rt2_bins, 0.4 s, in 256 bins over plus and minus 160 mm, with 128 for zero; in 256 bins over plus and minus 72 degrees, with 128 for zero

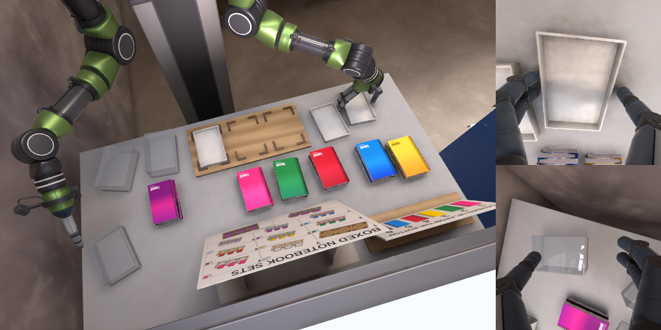R 468 -420 161, 30 -29 -91, -91 -37 -19, 102, tips 0 -60 146, 12 59 147, -12 59 146. L 258 527 21, 0 0 -100, 9 100 0, 104, tips 0 61 146, 12 -60 147, -12 -60 147. Base. Camera 755 26 881, -40 6 -91, 27 96 -6

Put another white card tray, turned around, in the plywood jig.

0 128 128 128 128 128 128 48 128 128 128 128 128 128 128 128 128 128 128 128 128 128 128 81 128 118 128 128 138 128 128 138 128 128 128 128
